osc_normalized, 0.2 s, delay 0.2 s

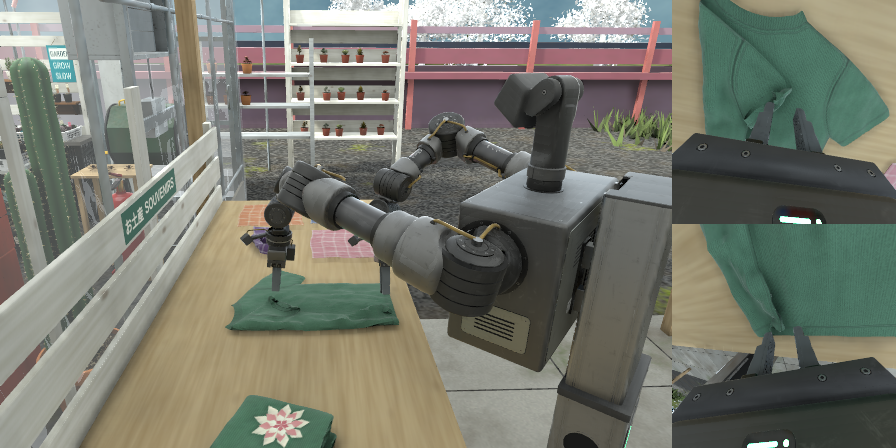R 430 -65 858, -26 29 -92, 61 -69 -39, 28. L 666 111 867, 6 6 -100, 67 -74 0, 29. Base. Camera -200 906 1486, 60 -72 -36, -77 -64 0

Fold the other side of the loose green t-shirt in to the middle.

[0.056, -0.059, 0.114, -0.165, -0.067, 0.014, 0.49, -0.036, -0.022, 0.112, 0.059, -0.068, 0.000, 0.48, 0.000, 0.000, 0.000]
